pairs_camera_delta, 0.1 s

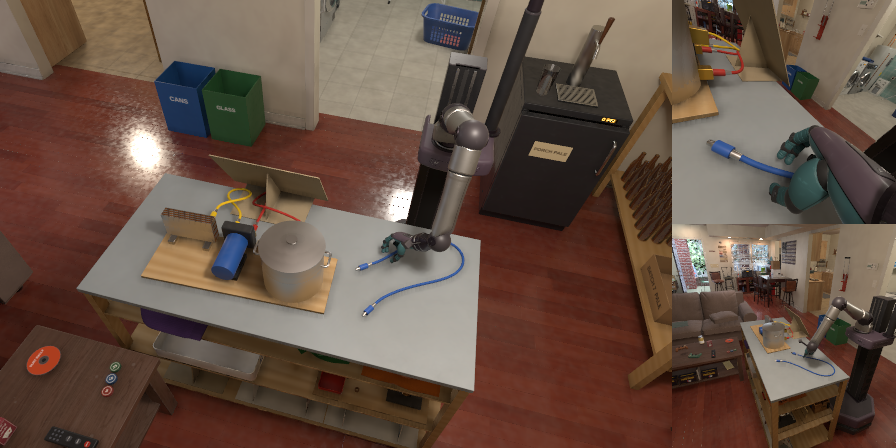R 197 114 1643, -40 68 61, -44 -73 53, 34, tips 15 22 124, 24 71 125, 6 71 125, -10 40 66, -22 39 60. Base. Camera 1325, 4 -66 -75

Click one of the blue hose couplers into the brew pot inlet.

position x=-14 y=-11 z=-25 grip=-1 thumb thumb_x=+0 thumb_y=+0 thumb_z=+0 index index_x=+0 index_y=+0 index_z=+0 middle middle_x=+0 middle_y=+1 middle_z=+0 ring ring_x=+0 ring_y=+1 ring_z=-1 little little_x=+0 little_y=+0 little_z=-1 | base forward=+0 left=+0 turn_left=+0.0
